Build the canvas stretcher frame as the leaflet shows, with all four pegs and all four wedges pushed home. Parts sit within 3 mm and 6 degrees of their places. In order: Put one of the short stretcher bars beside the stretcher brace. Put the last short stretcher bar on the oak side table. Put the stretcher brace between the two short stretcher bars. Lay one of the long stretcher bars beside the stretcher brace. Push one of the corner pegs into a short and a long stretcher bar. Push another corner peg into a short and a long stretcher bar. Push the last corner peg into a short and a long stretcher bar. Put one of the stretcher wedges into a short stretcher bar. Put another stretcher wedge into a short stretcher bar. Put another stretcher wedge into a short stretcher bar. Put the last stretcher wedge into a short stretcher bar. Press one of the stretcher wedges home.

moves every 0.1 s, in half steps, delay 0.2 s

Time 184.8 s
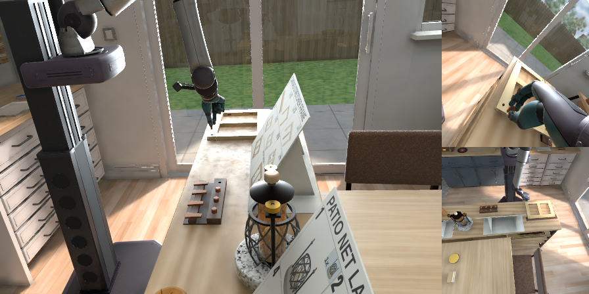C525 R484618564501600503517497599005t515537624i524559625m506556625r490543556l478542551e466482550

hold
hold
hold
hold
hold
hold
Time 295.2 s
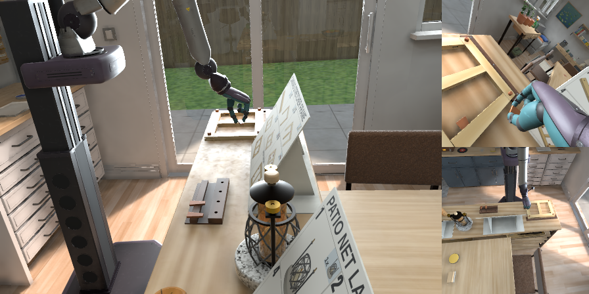C525 R512616562499600499598501518006t516533624i515562626m507545563r490543555l478542550e465478551

R525558564500528498500
R515560537
R508548515
R501528504
hold
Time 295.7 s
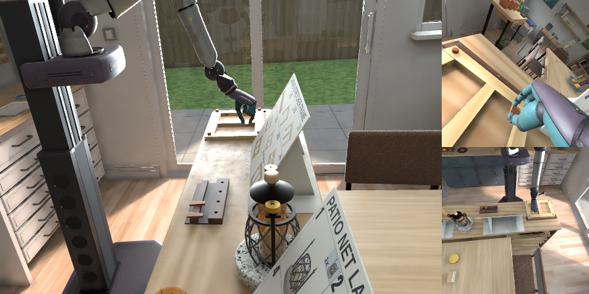C525 R518625580499600499600501494006t516533624i515562626m507545563r490543555l478542550e461490582

hold
hold
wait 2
R499498496
R499498494
hold
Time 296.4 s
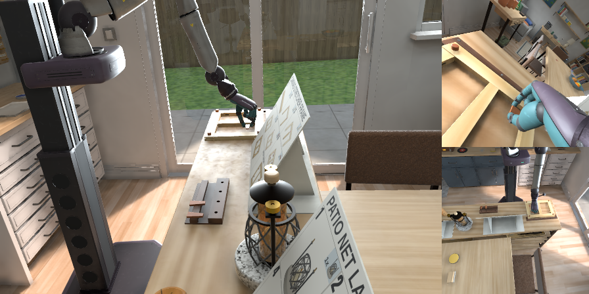C525 R519629581500600499600500493006t516533624i515562626m507545563r490543555l478542550e461494584

hold
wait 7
R496502497498498500500
R496506497498494500500
R494510497498492500500
R495512495
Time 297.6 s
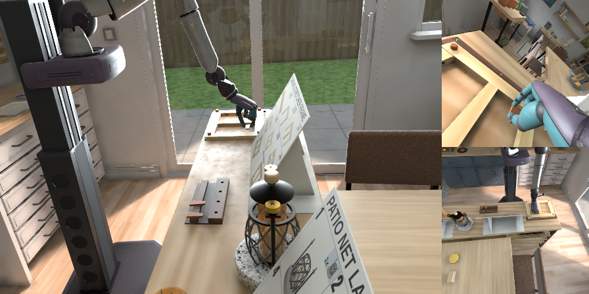C525 R519629581500600499600500493006t516533624i515562626m507545563r490543555l478542550e461494584

R497514495500496500500
R496512497
R499510496
R497508493
R497504492
